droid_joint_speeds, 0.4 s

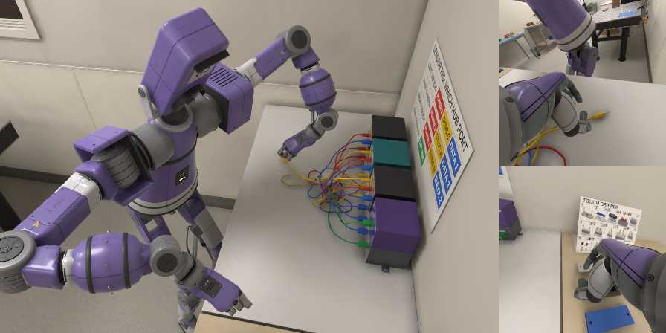R joints 131 75 -117 132 -120 44 -107, 447 -179 193, 2 34 -94, 100 6 5, 12, tips 17 28 107, 17 66 108, 7 43 74, -10 40 66. L joints 12 111 -44 109 -45 66 59, 146 427 63, -30 11 -95, 34 94 0, 11, tips 17 -29 106, 18 -65 107, 7 -44 74, -10 -40 66. Torso joints 471. Base. Camera 780 -465 1041, -50 52 -69, 74 67 -3

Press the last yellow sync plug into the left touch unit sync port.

[0.00, 0.00, 0.00, 0.00, 0.00, 0.00, 0.00, 0.87, 0.000, 0.000, 0.000, 0.000, 0.000, 0.000, 0.000, 0.000, 0.000, 0.000, 0.000, 0.000, -0.10, -0.16, -0.07, -0.09, -0.13, -0.10, -0.06, 0.89, 0.000, 0.000, 0.000, 0.000, 0.000, 0.000, 0.000, 0.000, 0.000, 0.000, 0.000, 0.000, 0.000, 0.000, 0.000, 0.000]
